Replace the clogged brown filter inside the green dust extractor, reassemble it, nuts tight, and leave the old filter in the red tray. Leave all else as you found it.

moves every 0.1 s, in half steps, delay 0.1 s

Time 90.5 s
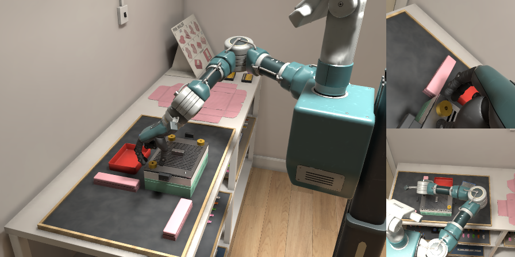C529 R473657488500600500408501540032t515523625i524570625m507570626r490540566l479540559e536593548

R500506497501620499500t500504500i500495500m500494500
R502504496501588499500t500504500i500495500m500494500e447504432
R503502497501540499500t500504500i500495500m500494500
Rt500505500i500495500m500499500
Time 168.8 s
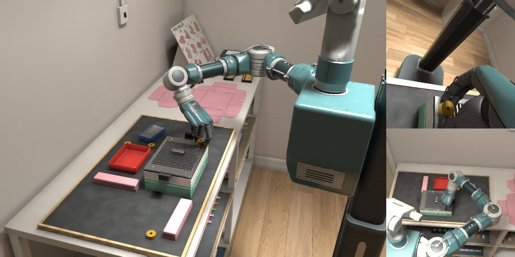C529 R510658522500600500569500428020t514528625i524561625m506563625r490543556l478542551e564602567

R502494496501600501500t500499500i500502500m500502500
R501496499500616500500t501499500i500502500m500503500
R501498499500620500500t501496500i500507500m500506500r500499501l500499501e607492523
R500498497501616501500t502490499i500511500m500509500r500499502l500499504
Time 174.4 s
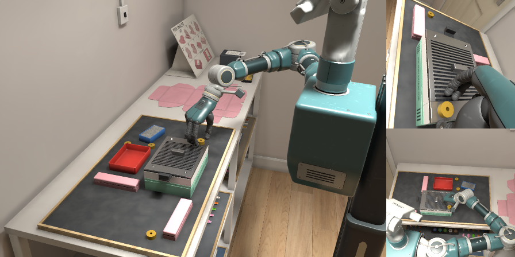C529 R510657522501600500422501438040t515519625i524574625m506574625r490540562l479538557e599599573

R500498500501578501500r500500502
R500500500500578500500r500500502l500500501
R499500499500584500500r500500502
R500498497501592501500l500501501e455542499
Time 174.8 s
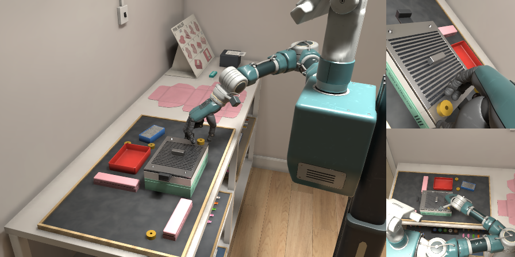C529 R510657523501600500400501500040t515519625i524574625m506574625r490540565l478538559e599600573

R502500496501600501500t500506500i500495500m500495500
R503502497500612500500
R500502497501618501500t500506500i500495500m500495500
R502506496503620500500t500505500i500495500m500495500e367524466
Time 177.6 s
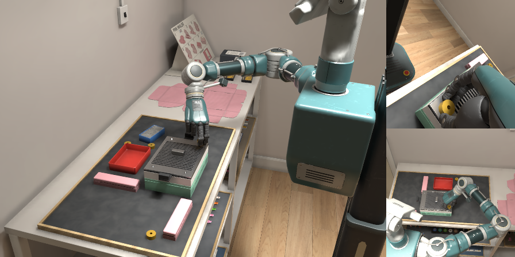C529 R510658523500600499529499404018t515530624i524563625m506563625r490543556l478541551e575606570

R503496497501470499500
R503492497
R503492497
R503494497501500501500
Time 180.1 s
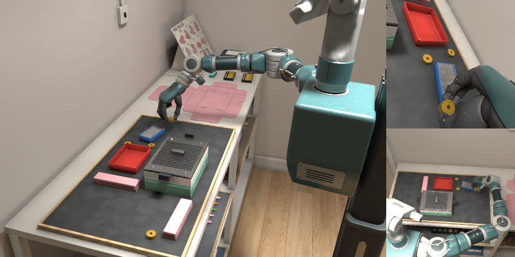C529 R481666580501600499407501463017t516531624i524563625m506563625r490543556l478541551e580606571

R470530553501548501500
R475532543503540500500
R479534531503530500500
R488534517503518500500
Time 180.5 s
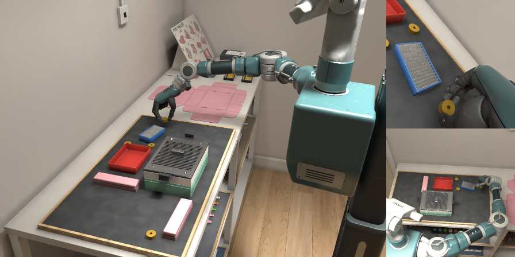C529 R474674592501600499400501498018t515530624i523563625m506563625r490543556l478541551e574608569

R496532507501510501500
R500522500501504501500
R500514497
hold
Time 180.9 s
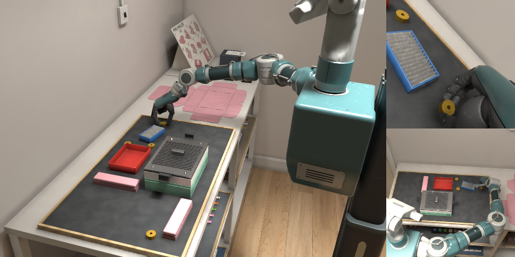C529 R473679594500600500400500502018t515530624i523563625m506563625r490543556l478541551e572610569

hold
Rt500512497i499494498m500494498
Rt500504499i500498499m500498499
Rt500499500i500501500m500501500
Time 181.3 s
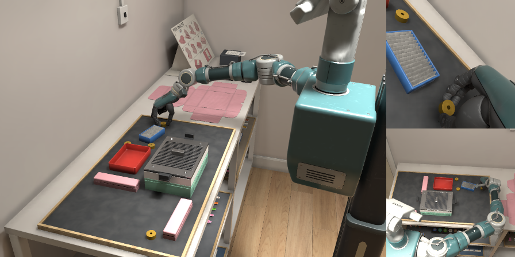C529 R473679594500600500400500502018t515530624i523563625m506563625r490543556l478541551e572611569

Rt500499500i500501500m500501500
Rt500498500i500502500m500502500
R503504494t500497500i500502500m500502500
Rt500493500i500506500m500506500r500499501l500499501
Rt500490500i500509500m500510500r500499502l500499504
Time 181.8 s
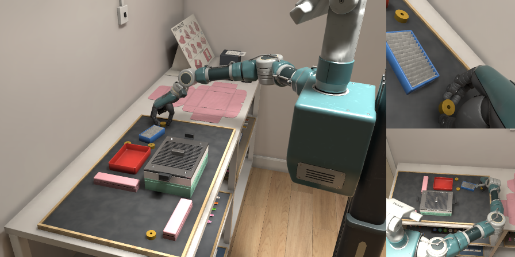C529 R473679594500600500400500502022t516529624i524565625m505566625r490543556l478541551e572611569

Rt499489500i500511500m501510500r500498506l500499503
Rt499490500i500509500m501508500r500499504l501499506
R502500496t499493501i500507501m501505501r500498506e496496498
R502490496t500497501i500502501m501502501r500499506l501499504
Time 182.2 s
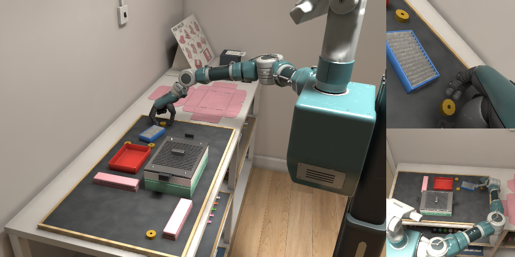C529 R473679594500600500400500502043t515518624i523575625m506576625r490541562l478539557e572610569

R502478496t500506500i500499500m500499500r500499504
R503468492500498500500t501515498i500493499m500494499r500501499l500500499
R505460487500496500500t502520496i499491499m499491498r500500497l501500497
R508454468500488500500t500501500i500497500m500497500r500500501l500500501
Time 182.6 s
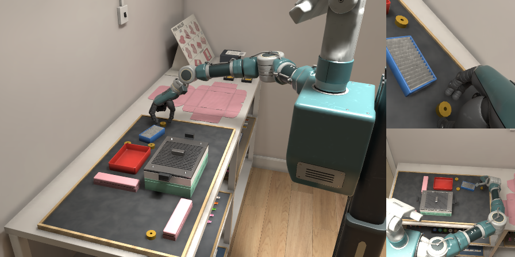C529 R473673592500600500400500501027t516529623i523571625m506571624r490541564l479539558e574607569

R511452445500478500500t499496502i500497501m500497501
R518454420500466500500t499496502i501501501m500501501r500500502l500500502
R521460403500458500500t501508498i500496499m500497499r500500498l500501498e520484506
R523462393500456500500t500501500i500499500m500499500r500500501l501500500
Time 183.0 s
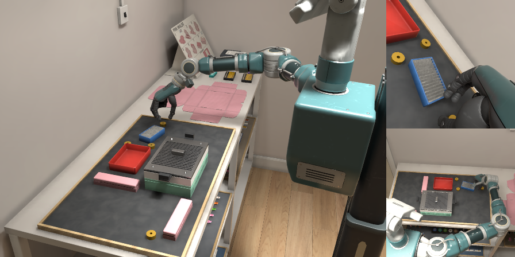C529 R477664577500600500403500478025t515529624i524569625m506569625r490540565l478539559e579604571

R523464390500454500500t500497500i500499500m500498500r500500501
R523464390499454499500t499494501m500499501l500500501
R523464390499454499500
R523466390499454499500
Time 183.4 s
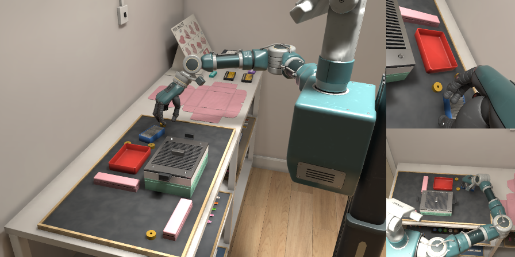C529 R481656554500600501416500446027t515526624i524568625m506568625r490540566l479539559e581602572

R523468390499454499500e487490498
R523472390500454500500e480490497
R523478390500454500500e469496493
R523484387499452499500e465502492
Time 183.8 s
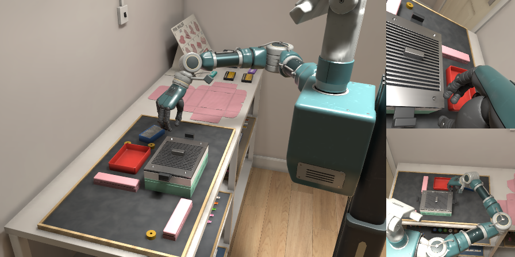C529 R486651533500600501436501423027t515526624i524568625m506567625r490540566l478539559e579600571

R523488390499454499500e461500490
R521496403497460500500
R518504420499468499500
R513512444499478499500
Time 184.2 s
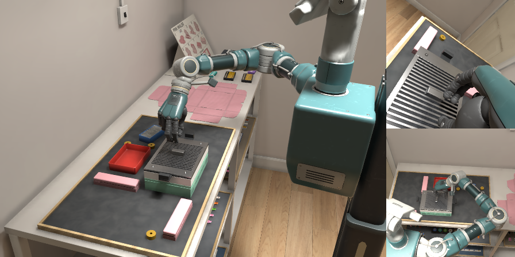C529 R491649509501600500466500406027t515526624i524568625m506567625r490540566l478539559e568601568

R508516465500486500500
R505512482500492500500
hold
hold
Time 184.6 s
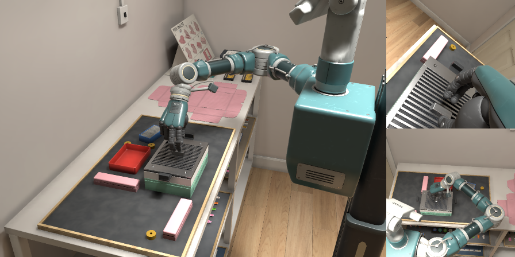C529 R492652505501600500473500404027t515526624i524568625m506567625r490540566l478539559e566602567

hold
R499506499
R496514498499502501500
R499520499
R501520499t500502500i500498500m500498500
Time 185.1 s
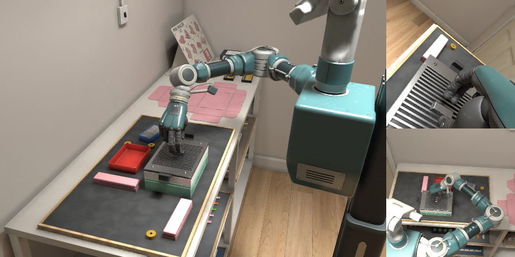C529 R491655505500600499472500404027t515526624i524568625m506567625r490540566l478539559e566604567

R500518497t500503500
R500514497t501510498i500495499m500495498r500500498l501500499
Rt500501500i500499500m500499500r499500500l501500500
Rt501507498i500496499m500496499r500500499l500500499
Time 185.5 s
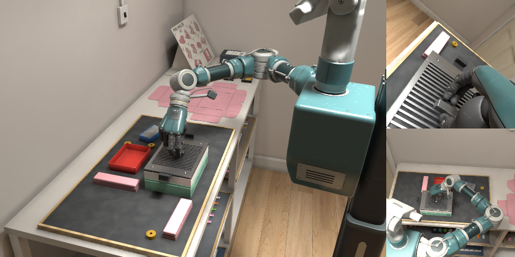C529 R491658505500600499472499404017t515532623i524564625m506564624r490540565l479539559e566605567

Rt500497501i500500501m500500501r500500501l500500501
R500500497t500501501i500497501m500496501
Rt499495502i500497501m500497501
Ri500494500m500495500
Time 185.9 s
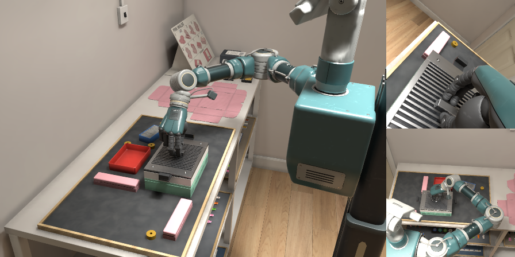C529 R491658505500600499472499404016t515531624i524562626m506561626r490540566l479539560e566605567

Rt500497500i500493500m500494500
Ri500493500m500499500
Rt501507499i499497499m500498499
Rt501515496i499495497m500495497r500500498l500500498
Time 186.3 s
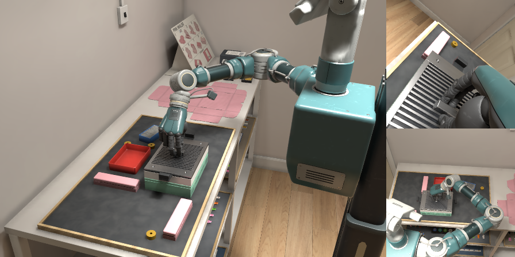C529 R491658505500600499472499404014t515528624i524557627m506558626r490540566l479539560e565605567

Rt502522493i498491495m499491495r500500497
Rt502522492i498489495m499490495l501500497
Ri498488495r500500497
R503492497r500500497l501501498
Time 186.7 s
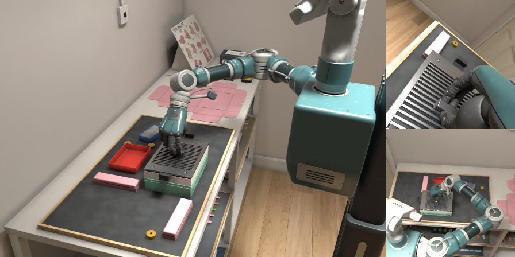C529 R491658505500600499472499404009t515533624i524557625m506557625r490540563l479539557e566605567

R503484497l501500498
R501472499r500500497l500500498
R501466499
R503476497m499490495r500501497l500500498
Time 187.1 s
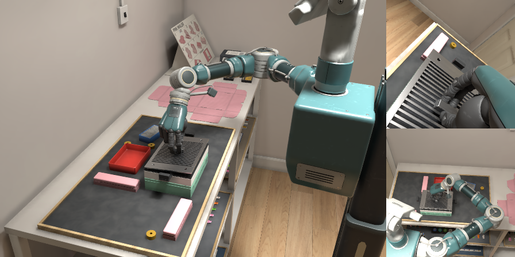C529 R491653505500600499472500404009t515534624i525557625m506557625r490540560l479540554e566604567

hold
R500498497i497489496r500501498l500501498
hold
R500496497
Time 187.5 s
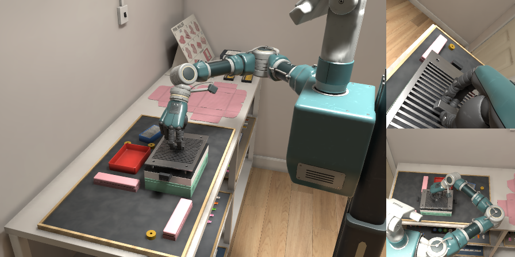C529 R491652505500600499472499404009t515533624i524557625m505557625r490541557l478541552e566603567

R504484504r499501499l500501499e506484503
R508474517e514480506
R513472540e529488511
R519480564r500502499
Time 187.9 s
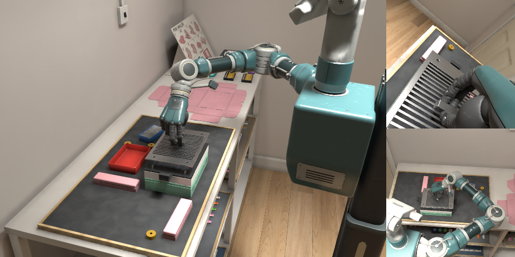C529 R492649510500600499472499404009t515533624i524557625m505557625r490542556l478542551e569601569

R524488584
R528494597501502499500
R530496601
R530498601e546496508
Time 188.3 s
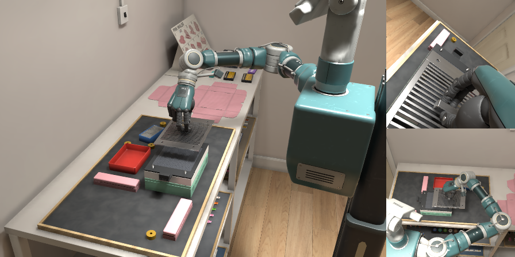C529 R498647531500600500471500404009t515533624i524557625m505557625r490543556l478542551e580601572

R531498600
R528498600501502501500
R530502598
R527510596501502499500
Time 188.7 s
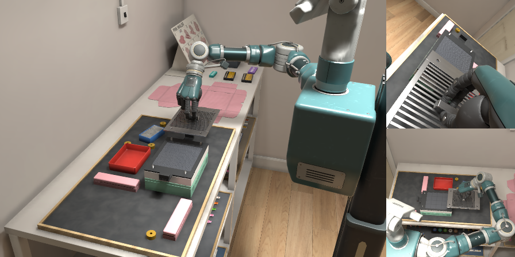C529 R505647553499600500470499405009t515533624i524557625m505557625r490543556l478542551e589601573

R523538580
R517564558e504514499
R512578530e499518499
R504578507e490520498
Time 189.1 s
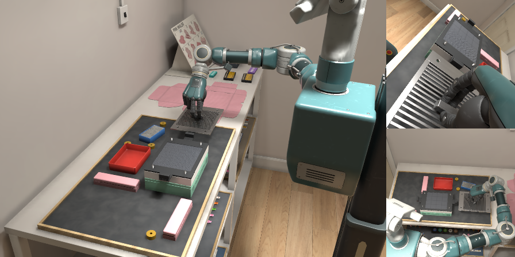C529 R509660567500600500470500405009t515533624i524557625m505557625r490543556l478542551e590604573

R502570496
R500558494
R502546496
R501534499
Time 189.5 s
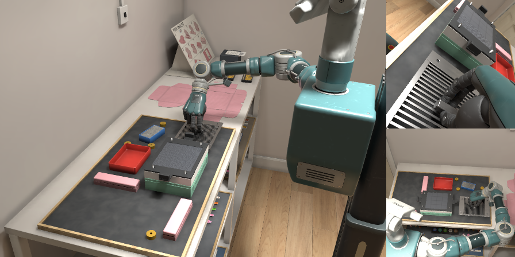C529 R509673567501600500470500405009t515533624i524557625m505557625r490543556l478542551e589608572

R501520499
R500510497
hold
hold
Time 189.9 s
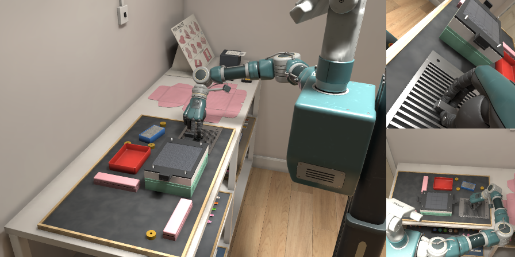C529 R508677567500600500470500405009t515533624i524557625m505557625r490543556l478542551e588610572

R502498496
hold
Rt502516495i498491497m500492497
Rt500505499i499497499m500497499
Rt500499500i500501500m500501500
Rt500499500i500501500
Rt500499500i500502500m500502500
Rt500498500i500502500m500502500
Rt500495500i500506500m500506500r500499501l500499501
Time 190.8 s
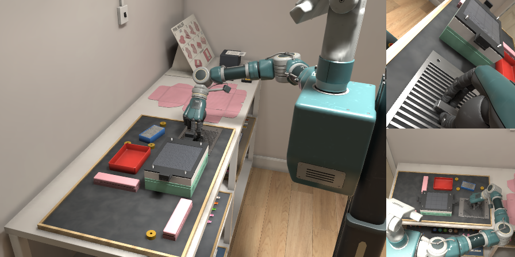C529 R509677567500600500470500405013t515531624i524559626m506559625r490543556l478542551e588610572

Rt500496500i500506500r500499502l500500503
Rt500499500r500498506l500499503
Rm501502500r500499504l501498506
R500498497r500499507
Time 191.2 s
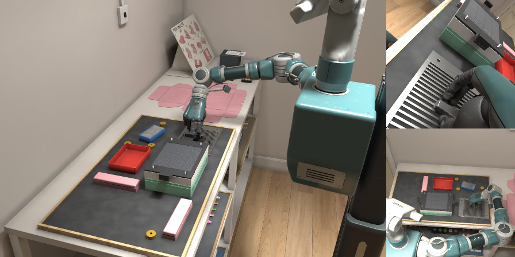C529 R509677567500600500470501405023t515527624i524565626m506565625r490542558l478541553e588610572

R500488497r500499505l500500503
R501476499r500499503l500500502
R502468496r500500502
R500464492r500500501
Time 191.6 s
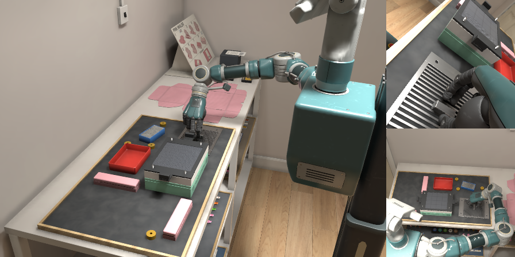C529 R509674567500600500470501405022t515528624i524565626m507566625r490540565l478539558e589609572

R496456482l501500501
R491446464
R486440444500498500500e499478501
R481434427e493476501
